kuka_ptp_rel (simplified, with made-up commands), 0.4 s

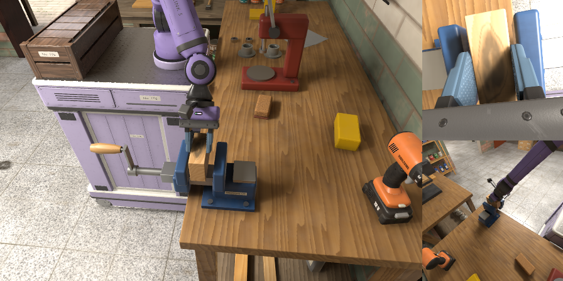R joints 86 35 21 109 -83 22 -86, 431 -722 1064, 1 -58 -82, -100 0 -1, 40. Camera 526 -1231 1584, -9 71 -69, 99 10 -2

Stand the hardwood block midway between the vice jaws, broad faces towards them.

PTP_REL {A1 -1.67, A2 1.79, A3 -2.19, A4 0.26, A5 -5.70, A6 -1.01, A7 6.14}
GRIP(29.5)
